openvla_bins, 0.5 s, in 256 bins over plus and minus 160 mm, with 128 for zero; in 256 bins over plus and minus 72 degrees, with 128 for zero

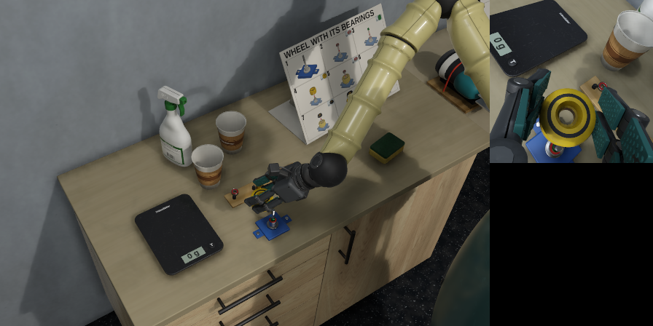R 38 82 1430, -66 30 69, 33 -70 63, 57. Base. Camera 1252, 0 -67 -75

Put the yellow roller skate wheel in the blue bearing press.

149 137 131 128 129 128 113 128 128 128
